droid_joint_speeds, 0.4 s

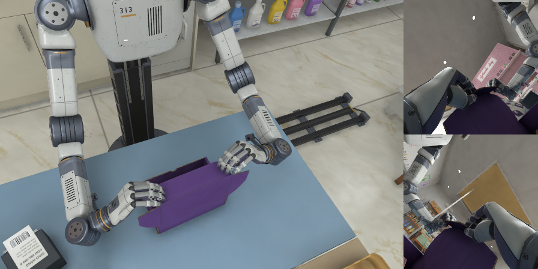R joints 29 13 -2 58 126 -96 -109, 559 -118 1041, 18 96 -21, -26 25 93, 0, tips 16 39 125, 21 53 125, 4 53 126, -13 51 122, -27 49 109. L joints 27 18 -16 65 137 -83 -114, 554 83 1041, 23 -95 -20, 24 25 -94, 0, tips 15 -39 124, 21 -53 125, 4 -53 125, -12 -52 121, -27 -49 110. Torso joints 801. Base. Camera 916 -237 1856, -49 31 -81, 42 90 9

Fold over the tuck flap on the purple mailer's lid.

[0.34, 0.00, -0.18, -0.62, -0.09, -0.51, -1.25, 1.00, 0.000, 0.000, 0.000, -0.001, 0.003, -0.001, 0.000, 0.000, 0.000, 0.000, -0.003, -0.003, 0.000, 0.000, 0.000, 0.27, -0.09, -0.04, -0.50, -0.16, -0.55, -1.09, 1.00, 0.000, 0.000, 0.000, 0.000, 0.000, 0.000, 0.000, 0.000, 0.000, 0.000, 0.000, 0.000, 0.000, 0.000, 0.000, -0.002, 0.000, 0.000, 0.000]
